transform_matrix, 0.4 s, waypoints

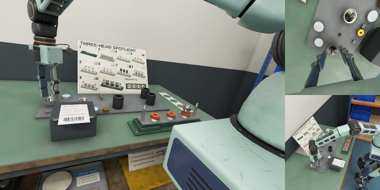R 577 374 60, 0 -1 -100, -77 -64 0, 50. Base. Camera -35 293 291, 83 -45 -33, -42 -90 15
matrix: 0.642 -0.767 0.000 0.577 -0.766 -0.642 -0.007 0.374 0.006 0.005 -1.000 0.060; gripper: 0.050
base: 0.000 0.000 0.000

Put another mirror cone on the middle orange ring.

matrix: 0.642 -0.767 0.001 0.578 -0.767 -0.642 -0.006 0.374 0.006 0.003 -1.000 0.046
